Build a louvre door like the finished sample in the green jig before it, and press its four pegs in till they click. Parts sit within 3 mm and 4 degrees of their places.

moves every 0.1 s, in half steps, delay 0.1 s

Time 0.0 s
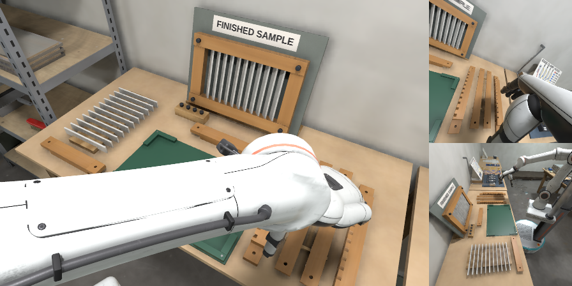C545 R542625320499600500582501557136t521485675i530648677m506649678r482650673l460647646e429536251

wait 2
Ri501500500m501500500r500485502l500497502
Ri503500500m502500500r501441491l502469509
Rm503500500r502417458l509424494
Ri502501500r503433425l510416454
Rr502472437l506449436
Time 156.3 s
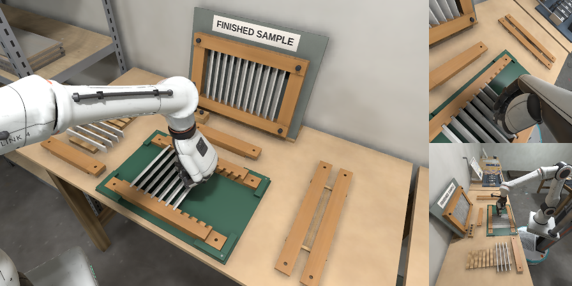C545 R473666390454587517584549477000t522559674i533578677m509578676r486557590l470556581e420554301

R413496571499456485500m500503501
R412496570499456485500l500500501
R412498570499458485500
R410498570501458484500
R413498567504458487500
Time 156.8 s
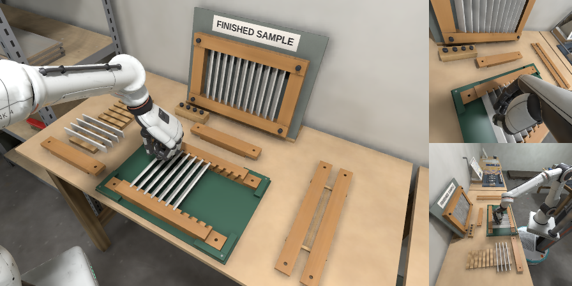C545 R449666409466594497593534513008t521552677i533581679m509581678r486557594l469556585e415555308

R411496568507456487500
R412498565509456487500
R410498566512456487500
R410498566512456489500
R414498564512458489500
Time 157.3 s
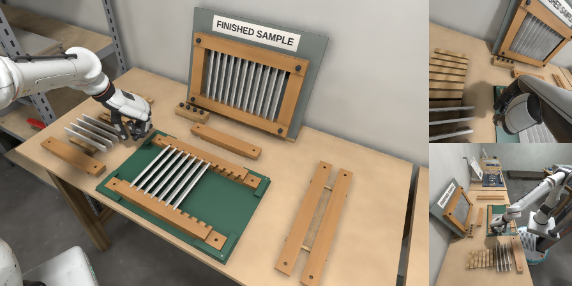C545 R426666427483598492583519552008t521552677i533581679m509581678r486557594l469556585e409557315

R410498566512458489500
R415498561512458489500
R422498558512460489500
R433500550511466490500
R453500535508476494500
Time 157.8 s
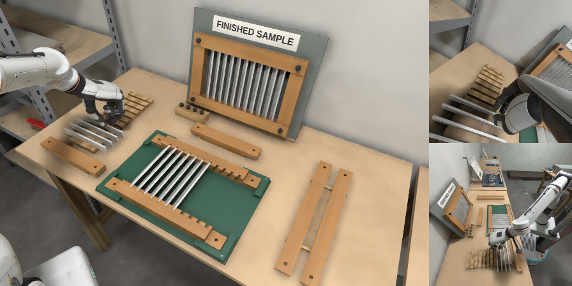C545 R404666444497600496558505581008t521552677i534581679m509581678r486557594l469556585e403560322

R472500521506486499500
R491498509
R501498502503498501500
hold
hold
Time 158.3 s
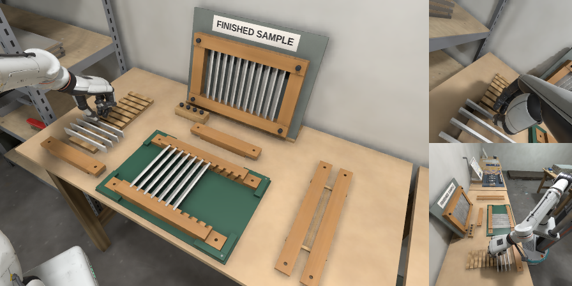C545 R398666449500600499550501587008t521552677i534581679m509581678r486557594l469556585e403561323

hold
hold
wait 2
R499504498
R501512497
R501520497
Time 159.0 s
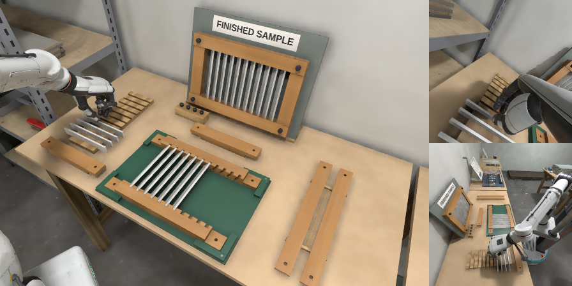C545 R398667449500600499550501587008t521552677i534581679m509581678r486557594l469556585e403561324

R502524499498500501500
R499522498
R501516497
R501510497
R502508499
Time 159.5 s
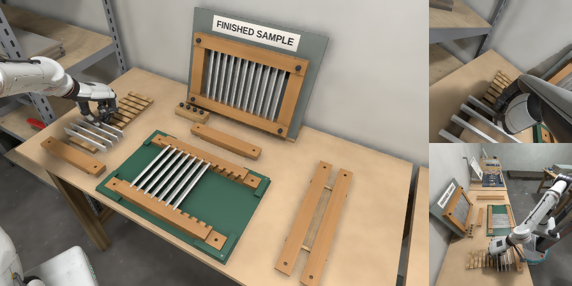C545 R398672449499600498550502587008t521552677i534581679m509581678r486557594l469556585e402562326

hold
R499500498
hold
hold
Rt500503500i500496499m500497500
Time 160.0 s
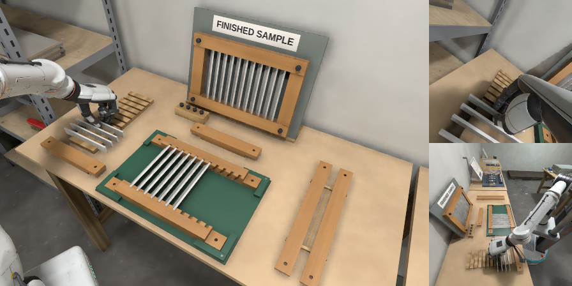C545 R398673449499600498550502587008t521552677i534581679m509581678r486557594l469556585e402563326

Rt500505500i500493499m500495500
Rt500505500i500494500m500495500
Rt500501500i500499500m500499500
Rt502512496i499496498m500496498r500500498l501500499
Rt503524491i497491496m499491495r500500496l501501496
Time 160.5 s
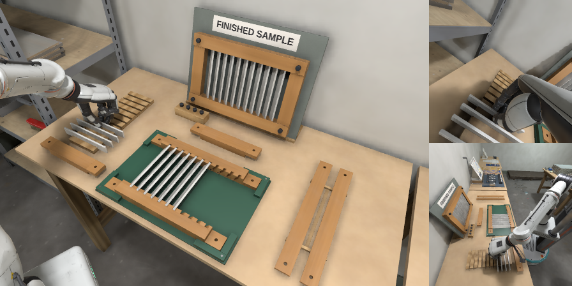C545 R398673449499600498550502587003t521553677i534577679m509578678r486557594l469556585e402563326

Rt504531487i497486494m499487493r500500496
R501494497t503529488r500500496l501501496
R501490497i497485494m499486493r500500496l501501497
R501478497r500501496l501501497
R503468496r500501496l500501497
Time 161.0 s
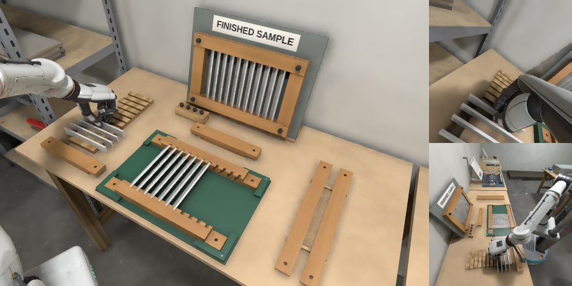C545 R398672449499600498550502587000t521556676i534577678m509577678r486557587l470557579e402562325

R512458489499504503500
R526458480497512504500r500501496l500501497
R546468467495520507500
R564480454493526508500r500501497l500501497
R578492442489534510500r499502498
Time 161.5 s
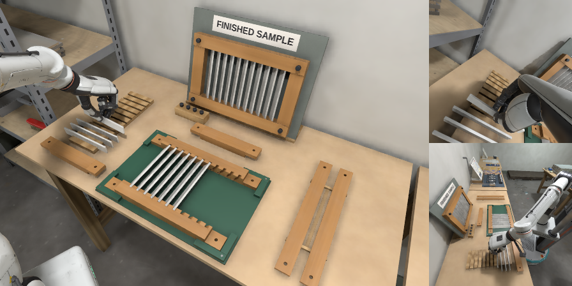C545 R405663443495600496559506580000t521556676i534577678m509578678r486559582l469559574e406559319

R586498436488538511500
R590500434488540513500
R589500432488538511500r500501499
R591498431488538511500
R591500431488540511500
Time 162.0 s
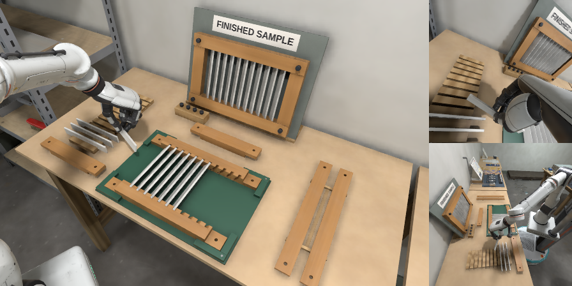C545 R428663426481598491582520554000t521556676i534577678m509578678r486560580l469559573e411556311

R589500432488538511500
R590502430488538513500
R590500430492538511500
R592500429495540512500
R592500429496540513500
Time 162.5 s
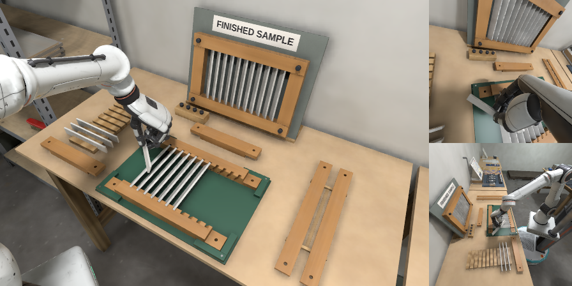C545 R451663408466594494592534520000t521556676i534577678m509578678r486561580l469559572e416555306

R591502427497540515500
R590502425499538516500
R588500426500538513500
R590500425500538513500
R586502427498538514500
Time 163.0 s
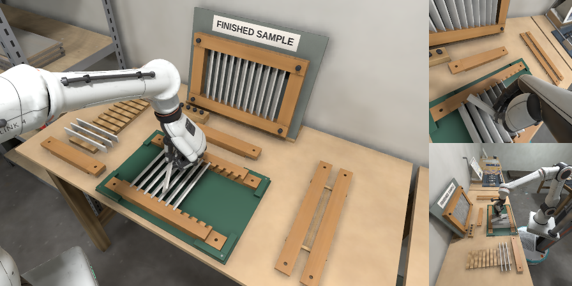C545 R474663390452587509586549487000t521556676i534577678m509578678r486561580l469559572e422554302

R584504431498538514500
R578506433500534513500
R562508446500528509500
R544512462499520507500
R525512478497512504500
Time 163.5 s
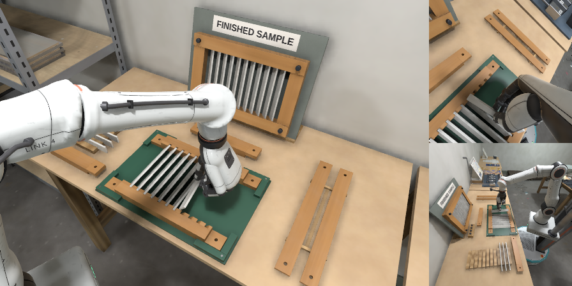C545 R494664374447581526571559462000t521556676i534577678m509578678r486561580l469559572e430556302

R511510490
R501506497
hold
hold
hold
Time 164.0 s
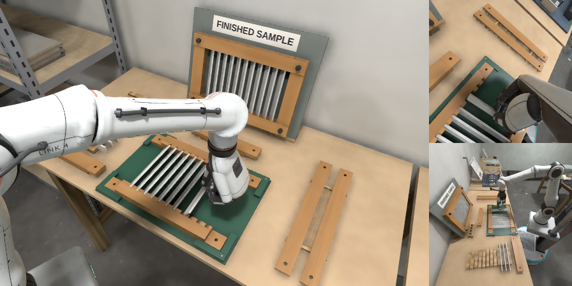C545 R496666373447580527569560459000t521556676i534577678m509578678r486561580l469559572e431556302

hold
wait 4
R497500499
R496502500500502500500
R496504500497502499500
R496504500497502499500
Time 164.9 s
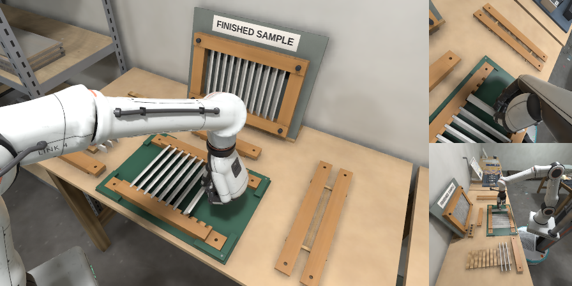C545 R496667373447581526569559458000t521556676i534577678m509578678r486561580l469559572e431556302

R495506503
R496506505498500501500
R497504504
R499502503
R496504502502500499500
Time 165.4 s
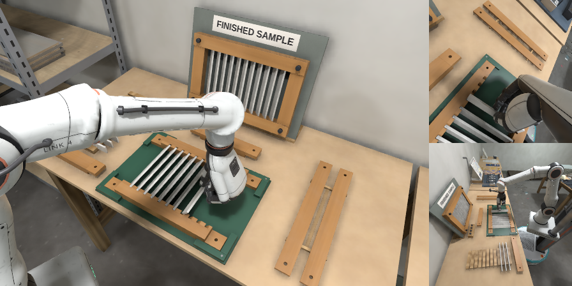C545 R495669374447581525569558457000t521556676i534577678m509578678r486561580l469559572e432557304

R494506501
R493506499504502498500
R493506499504502498500
R491508500504502498500
R489512501504502498500
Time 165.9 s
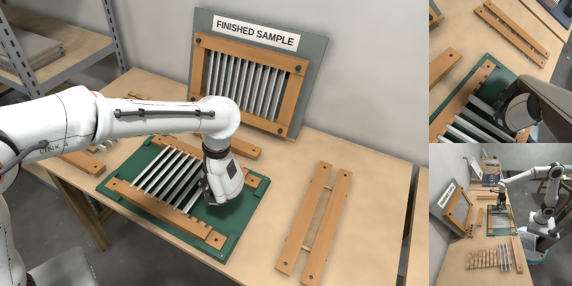C545 R493671375448581528569559458000t521556676i534577678m509577678r486561580l469559572e430556303

R487512502t504528489i496485494m498485493
R488512504
R490512503
R495508503
R496502500
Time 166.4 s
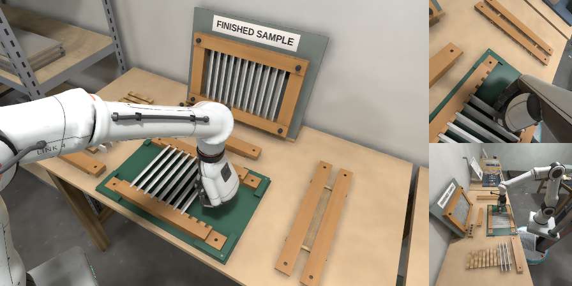C545 R491674376449581529569559458000t521556676i533577678m508577678r486561580l469559572e430556303

R497500499500502500500
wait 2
Rt503522492i498489495m500489494
Rt501507498i499496499m500496498
Rt500499500i500501500m500501500
Rt500499500i500501500m499501500
Rt500499500i500502500m499502500
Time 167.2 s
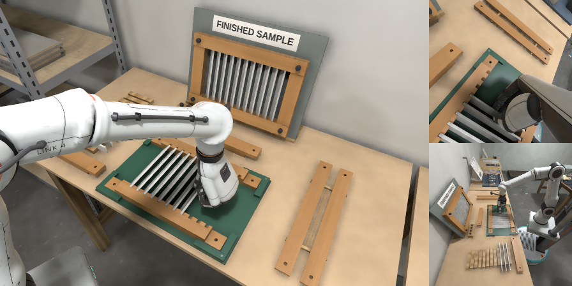C545 R491674376449581529569559457003t521554677i534578678m509579678r486561580l469559572e430556303

Rt500498500i500502500m500502500
Ri500502500m500502500
hold
Rt500498500
hold
Rt500498500
hold
Rt500498500r501500500l499500500
hold
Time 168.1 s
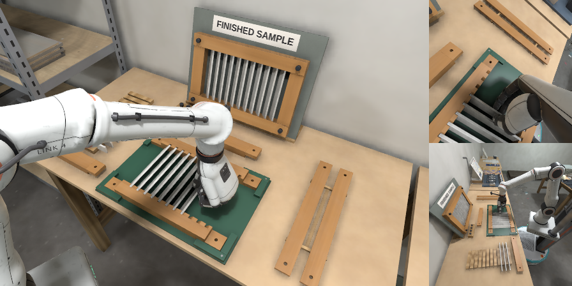C545 R491674376449581530569559457008t520551676i534581678m508581678r486561580l468559572e430556303

R501496497
R504490495t501499500r499500500l501500500
R510480493t501501500r499499502l502499503
R512470492499498498500m501500500r499498506l501499504
R500466500500492496500r500499505l501497507
R482466514499484494500r500498509l500499503
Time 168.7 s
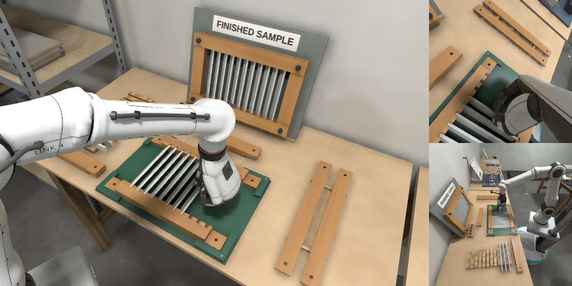C545 R493670375450582529570558458008t521552676i534581678m509581678r486559584l469558576e428555302

R454474533498476492500l501497505
R432484551498468487500r500499506l501498504
R415494561499462485500
R411496563499460485500r500500502l501500502
R408496562499460485500l500501502
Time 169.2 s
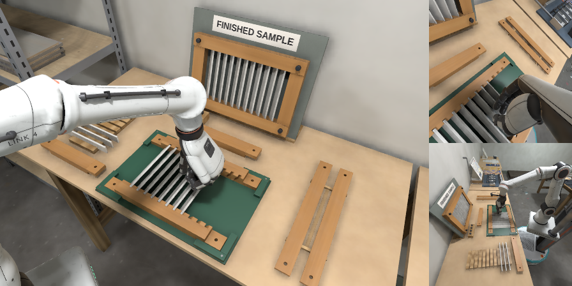C545 R477666387453587513585549479008t521552676i534581678m509581678r486557593l470555583e421554301

R408496562499460485500l500501502
R408496562500460487500
R409498564500460487500
R409498564502460486500
R408498562504460487500
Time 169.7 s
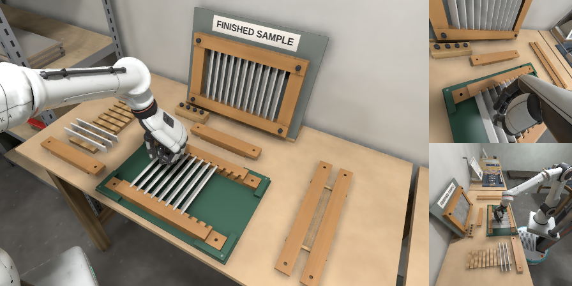C545 R453665403466594495593535513008t521552676i534581678m509581678r486557594l469556585e415554305

R407496561507460487500
R408496558508460489500
R408498558511460490500
R407498561512460489500
R409498560512462489500
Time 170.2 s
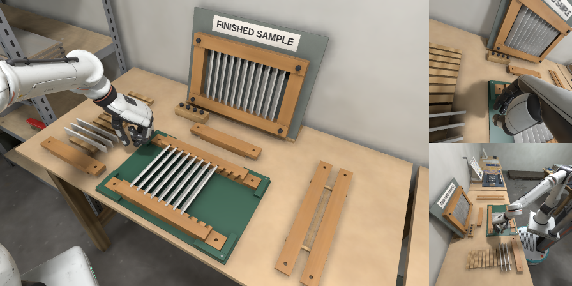C545 R428665420482598490585521549008t521552676i534581678m509581678r486557594l469556585e410555310

R410498557513462491500
R408498558513460491500
R412498556511460490500
R419498552512462492500
R431500544511468495500
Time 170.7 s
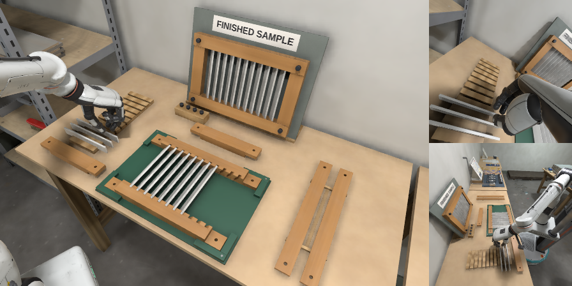C545 R404665436496600494562507578008t521552676i534581678m509581678r486557594l469556585e404558316

R453500531507478496500
R472500519505488497500
R490498507504496500500
R500498500
hold
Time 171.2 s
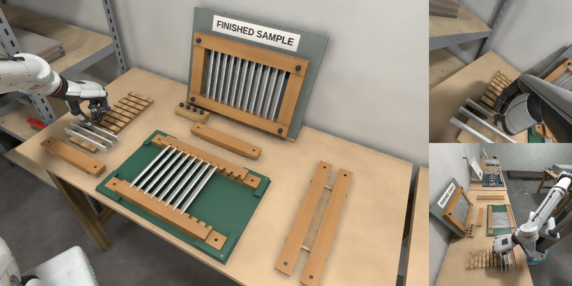C545 R395666443500600498550501586008t521552676i534581678m509581678r486557594l469556585e402559319

hold
hold
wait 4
R502500499
hold
hold
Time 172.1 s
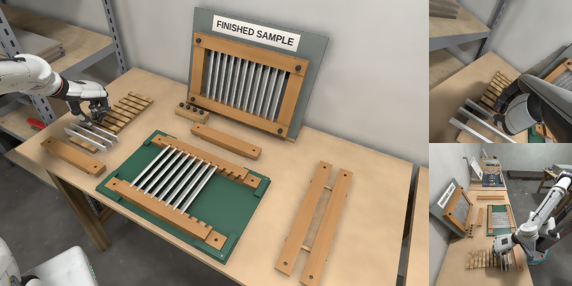C545 R395666443500600499550501586008t521552676i534581678m509581678r486557594l469556585e402559319

hold
R502504499500498500500
R502510499
R502520499
R500524500
R499522498
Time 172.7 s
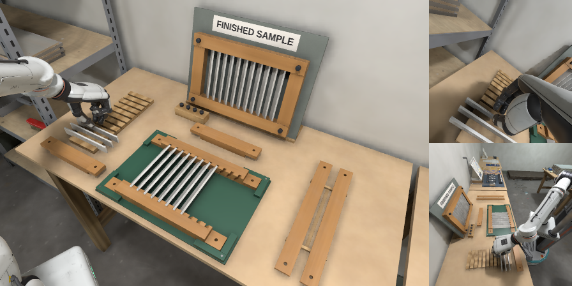C545 R395669443500600499550501587008t521552676i534581678m509581678r486557594l469556585e402560320

R501518497
R501512497
R501508497
hold
hold
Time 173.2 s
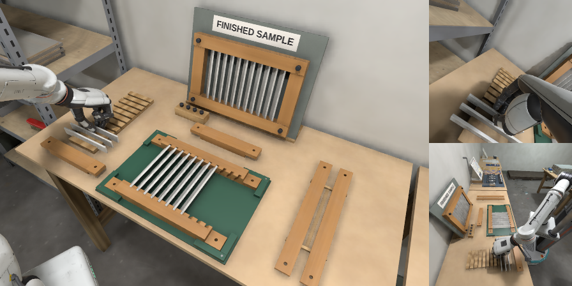C545 R395674443500600499550501587008t521552676i534581678m509581678r486557594l469556585e402560322

hold
Rt500504501i500495500m500494500
hold
Rt500505500i500494499m500494499
Rt501507498i499497499m500497498r500500499l501500499
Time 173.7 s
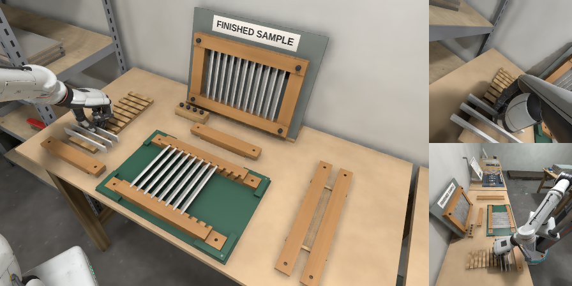C545 R395673443500600499550501587003t521553678i534577679m509577679r486557594l469556585e402560322

Rt502518493i498493497m499493496r500500496l501500497
Rt503528488i497488495m499488493l501500496
Rt503530487i497486494m499486492r500500496l501501496
R500494500t503529488i497485494m499486493r500500496l501501496
R500482500r500500496
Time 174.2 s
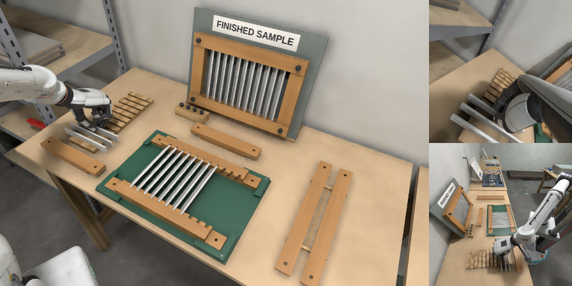C545 R395673443500600499550501587000t521555676i534576678m510577678r486557588l470557579e402560322

R501470497r500501496l500501497
R510460493499502503500r500501496l500501497
R521458485497508504500
R542464472496516505500r499501496l500501497
R563478457493526508500
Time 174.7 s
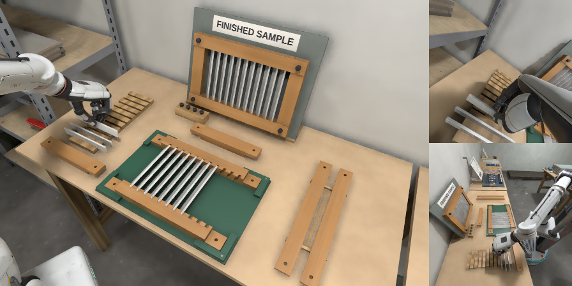C545 R400664440497600497555504583000t521555676i534576678m510577678r486558583l470558575e404558316

R581488448490532512500
R592494442490536512500r500502498l500501499
R596500438488538511500
R597500435488538511500
R595500436488538511500
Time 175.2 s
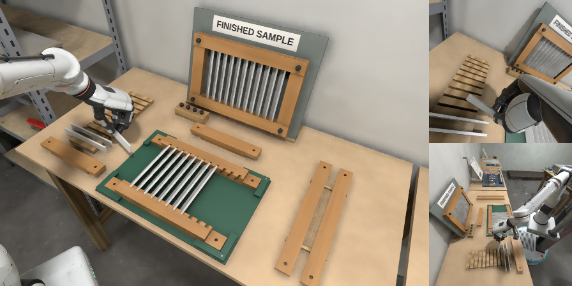C545 R422663424484598492578518560000t521555676i534576678m510577678r486560580l469560573e409555308

R599498434488540511500
R599500434488540511500
R599500434488538511500
R597500435490538512500
R596500433493538513500
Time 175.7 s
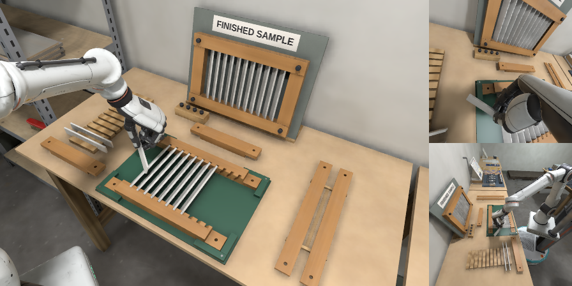C545 R448663407469595492591532527000t521555676i534576678m510577678r486560580l469560573e415554304

R597500430495538512500
R597500430497538513500
R599500429498540514500
R597502430500538513500t504529488r499501499
R597502430500538513500
